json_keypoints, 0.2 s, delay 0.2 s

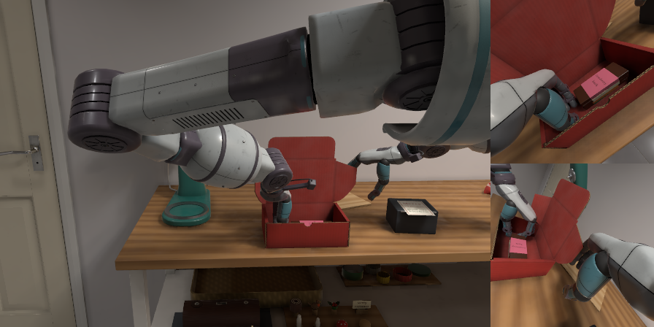R 629 69 121, 19 24 -95, 59 75 31, 53, tips 22 21 153, 30 95 155, 6 95 154. L 532 325 23, -1 -1 -100, -99 13 1, 15, tips 21 -41 153, 30 -76 154, 6 -76 154. Base. Camera -494 439 506, 97 -1 -26, -1 -100 -1
{"right": {"points": [605.7, 40.1, 235.3, 607.2, 41.5, 109.8, 650.3, 96.5, 132.4], "thumb": [21.7, 21.0, 152.9], "index": [30.3, 94.8, 154.5], "middle": [6.0, 94.9, 154.3]}, "left": {"points": [533.4, 326.3, 143.3, 515.1, 327.5, 23.4, 549.6, 323.1, 23.2], "thumb": [21.0, -40.5, 153.4], "index": [30.1, -75.6, 154.3], "middle": [5.9, -75.9, 154.3]}, "base": [0.0, 0.0, 0.000]}

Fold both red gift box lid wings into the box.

{"right": {"points": [593.8, 38.4, 234.8, 595.5, 39.7, 109.3, 638.5, 94.8, 132.0], "thumb": [21.6, 21.1, 153.0], "index": [30.4, 95.1, 154.5], "middle": [6.0, 95.3, 154.2]}, "left": {"points": [532.6, 327.0, 138.5, 514.1, 328.3, 18.6, 550.4, 323.8, 18.5], "thumb": [22.0, -40.4, 152.7], "index": [30.1, -76.2, 154.8], "middle": [6.0, -76.2, 154.1]}, "base": [-0.1, 0.1, 0.000]}
